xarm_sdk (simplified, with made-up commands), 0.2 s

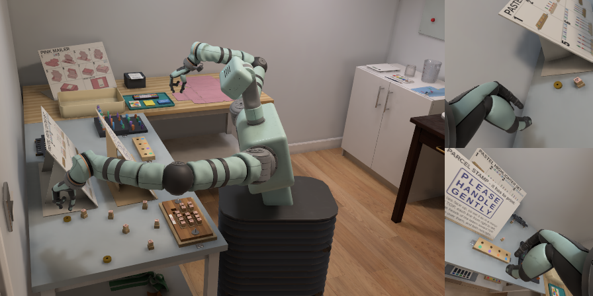R 398 -399 304, 0 0 -100, 100 0 0, 10, tips 13 23 104, 13 55 105, 5 36 62. L 718 281 137, 0 1 -100, -96 29 0, 10, tips 13 -23 105, 12 -56 106, 6 -36 63. Base. Camera 306 1511 970, -6 -90 -44, -100 4 5
right.set_servo_cartesian([397.7, -399.2, 303.8, 179.8, 0.2, 89.9])
right.set_gripper_position(109)
right.move_thumb(13.1, 22.9, 104.3)
right.move_index(12.5, 55.4, 105.3)
right.move_middle(5.4, 36.3, 62.3)
left.set_servo_cartesian([717.8, 280.8, 136.9, -180.0, 0.4, -106.7])
left.set_gripper_position(108)
left.move_thumb(12.6, -23.1, 104.5)
left.move_index(12.4, -55.8, 105.8)
left.move_middle(5.7, -36.2, 62.6)
base.move(0.0, 0.0, 0.0)

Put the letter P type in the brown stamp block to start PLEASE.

right.set_servo_cartesian([397.9, -399.5, 303.6, 179.8, 0.2, 89.9])
right.set_gripper_position(113)
right.move_thumb(13.1, 22.7, 104.3)
right.move_index(12.4, 55.1, 105.3)
right.move_middle(5.3, 36.4, 61.9)
left.set_servo_cartesian([711.1, 219.9, 112.0, -179.9, -0.1, -112.0])
left.set_gripper_position(107)
left.move_thumb(12.6, -23.0, 104.5)
left.move_index(12.7, -55.6, 105.7)
left.move_middle(5.6, -36.3, 62.2)
base.move(0.1, 0.0, 0.0)
